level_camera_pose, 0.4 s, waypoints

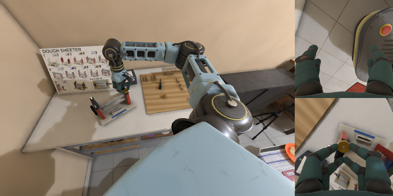R -137 408 390, 0 100 -1, -56 0 -83, 19, tips 18 -18 130, 19 17 131, -19 4 130, -19 -6 130. L -236 982 -250, 0 100 0, 72 0 70, 112, tips 19 66 131, 19 -66 131, -19 -66 131, -19 66 131. Base. Head -44 52. Camera 1355, 0 78 62, 100 0 0
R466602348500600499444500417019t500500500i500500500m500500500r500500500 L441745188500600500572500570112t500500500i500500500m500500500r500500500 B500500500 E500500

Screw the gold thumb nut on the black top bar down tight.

R466602348500600499443500418038t500488500i500511500m500518501r500482500
